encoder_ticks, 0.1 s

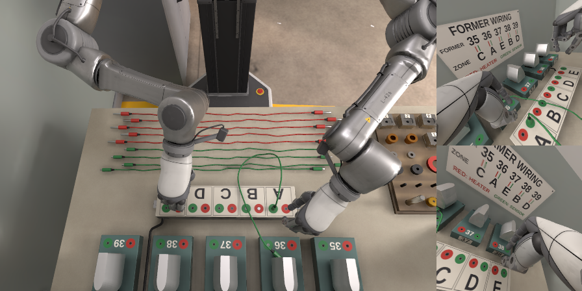R joints 59 34 -67 95 24 -84 83, 736 -102 179, 8 -5 -100, 98 -20 9, 8, tips 16 33 134, 17 68 136, 7 47 80, -11 43 71. L joints 55 44 -56 79 80 -43 13, 765 156 143, -11 -32 -94, -87 49 -6, 8, tips 16 -34 134, 17 -68 135, 6 -47 79, -11 -44 71. Torso joints 829. Base. Camera 888 8 844, -40 -4 -92, -1 100 -4
2715,2431,1291,3130,2326,1091,2997,8,16,33,134,17,68,136,7,47,80,-11,43,71,2672,2545,1408,2948,2953,1558,2199,8,16,-34,134,17,-68,135,6,-47,79,-11,-44,71,829,0,0,2048

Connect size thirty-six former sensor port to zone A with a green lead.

2717,2478,1246,3175,2327,1042,2958,8,16,34,134,17,68,136,7,47,80,-11,43,71,2683,2548,1382,2973,2869,1567,2205,8,15,-34,134,16,-69,135,7,-47,80,-11,-44,71,828,0,0,2048
